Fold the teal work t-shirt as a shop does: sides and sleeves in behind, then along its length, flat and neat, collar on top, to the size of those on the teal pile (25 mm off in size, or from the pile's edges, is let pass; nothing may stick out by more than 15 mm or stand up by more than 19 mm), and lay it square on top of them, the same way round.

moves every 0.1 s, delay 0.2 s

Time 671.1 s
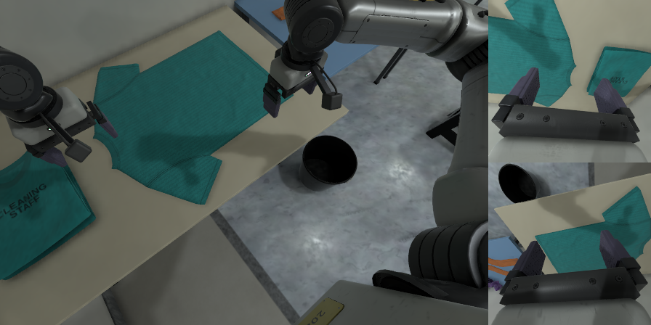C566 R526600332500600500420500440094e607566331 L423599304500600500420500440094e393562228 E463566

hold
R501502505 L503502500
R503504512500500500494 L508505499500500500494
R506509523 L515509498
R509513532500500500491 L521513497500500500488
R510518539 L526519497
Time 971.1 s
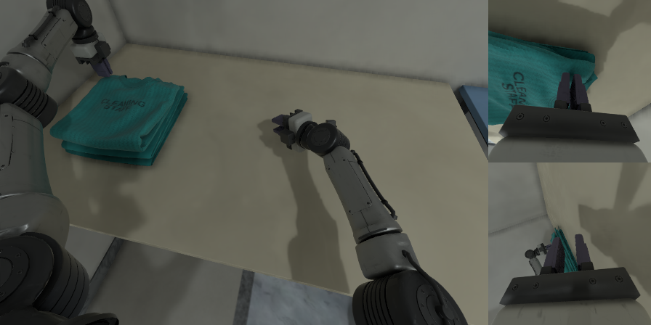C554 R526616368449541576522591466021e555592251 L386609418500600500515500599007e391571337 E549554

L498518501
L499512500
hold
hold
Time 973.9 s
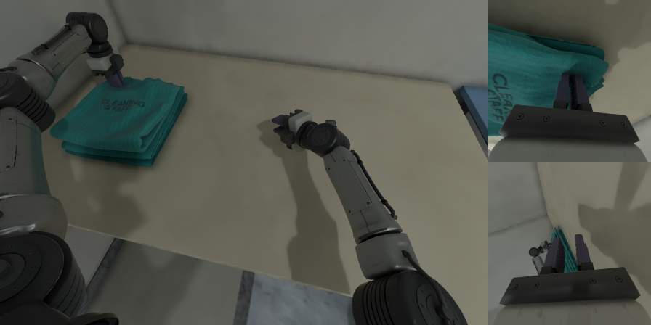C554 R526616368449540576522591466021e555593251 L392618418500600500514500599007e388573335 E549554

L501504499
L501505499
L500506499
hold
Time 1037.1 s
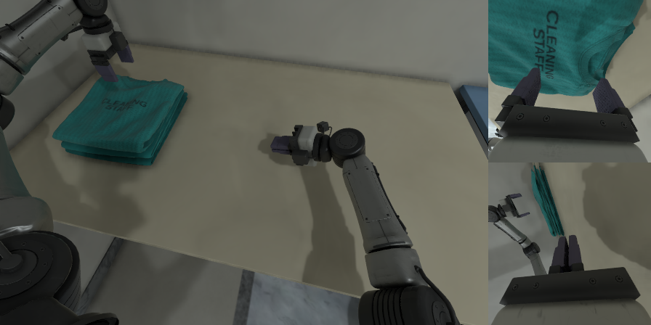C554 R521616348416538540534593484004e559598248 L410594400500600499515501599090e378565327 E549554

L495499502
hold
hold
hold
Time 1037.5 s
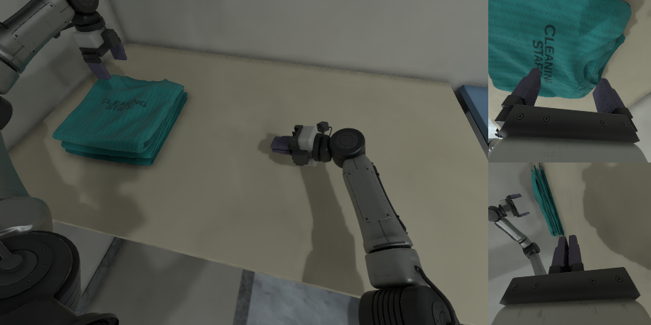C554 R521616348416538540534593484004e559598248 L405593402501600500515500599090e377564327 E549554

L496500501
L492500502
L487500504
L483500505500500501500
L478500506
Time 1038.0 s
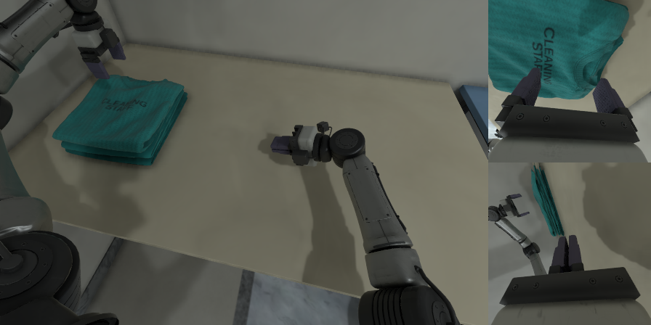C554 R521616348416538540534593484004e559598248 L404593402500600500515500599090e377564327 E549554

L476500507
L477500507
L480500506
L485500504
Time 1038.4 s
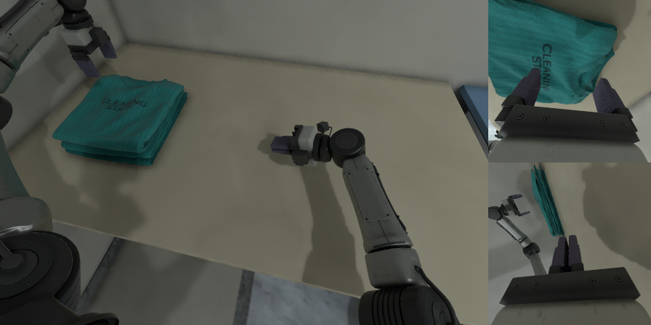C554 R521616348416538540534593484004e559598248 L395593405500600500515500599090e377564327 E549554

L490500503
L495500501
hold
hold
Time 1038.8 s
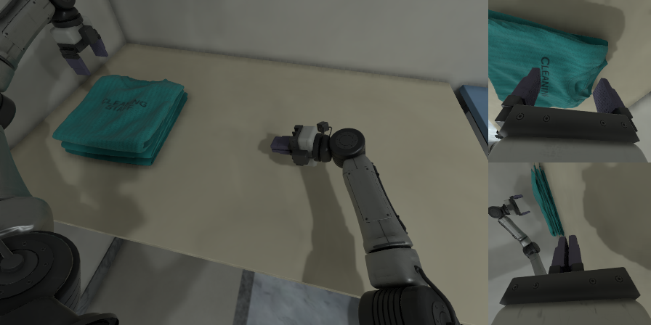C554 R521616348416538540534593484004e559598248 L389593407500600500515500599090e378565328 E549554

hold
L498501496500500500495
L495502491500500500485
L491504484
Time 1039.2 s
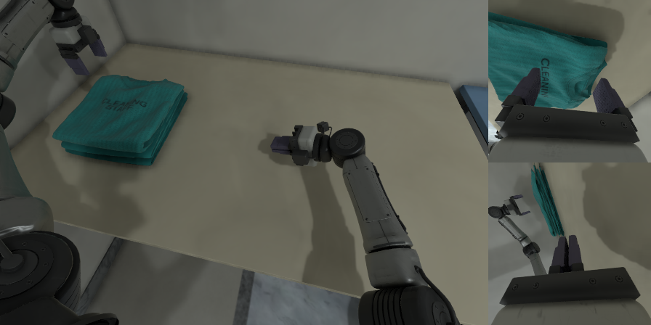C554 R521616348416538540534593484004e559598248 L388593407500600500515500599090e378565328 E549554

L489507480500500500472
L488511477e479489476
L488514475500500499474
L488516476
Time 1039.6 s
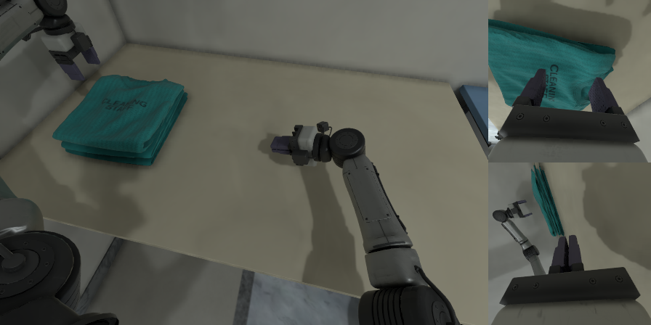C554 R521616348416538540534593484004e559598248 L385595400499600500515500599069e372560321 E549554

L488518478500500500482
L490518482
L492516486500500500494
L494514490
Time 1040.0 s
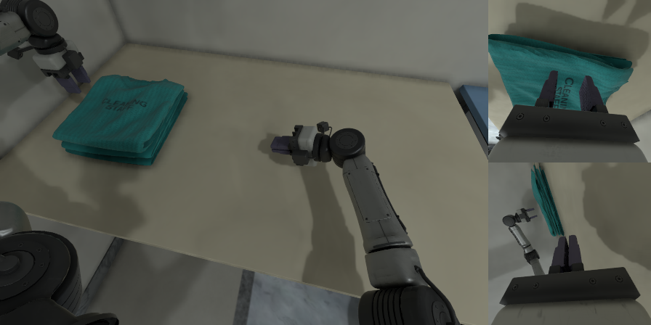C554 R521616348416538540534593484004e559598248 L380602391499600500515500599038e364557311 E549554

L496511494
L498506497
hold
hold
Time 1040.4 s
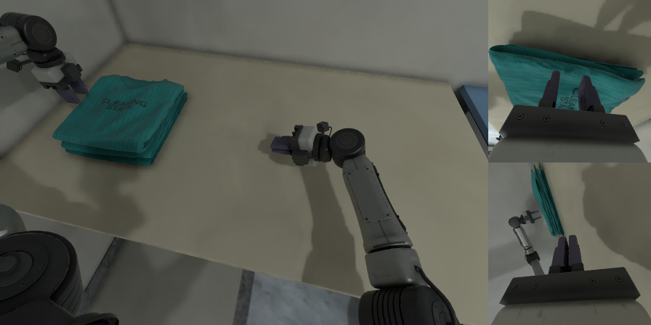C554 R521616348416538540534593484004e559598248 L377608387500600500515500599033e361556307 E549554

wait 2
L500505500
L499511499499499499500
L500515499
L500516499
